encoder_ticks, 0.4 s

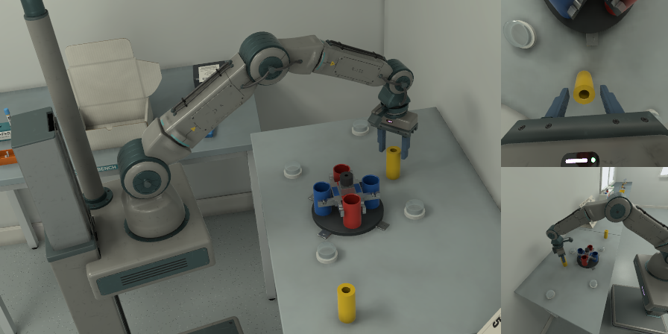R joints 2 51 2 68 -1 61 -34, 705 -7 937, 0 1 -100, -56 83 0, 55. Torso joints 535. Base. Camera 30 -1281 1976, 17 78 -60, 95 -30 -11
2070,2628,2071,2819,2033,2744,1659,55,535,0,0,2048

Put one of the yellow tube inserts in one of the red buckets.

2069,2628,2071,2817,2033,2745,1659,26,535,0,0,2048
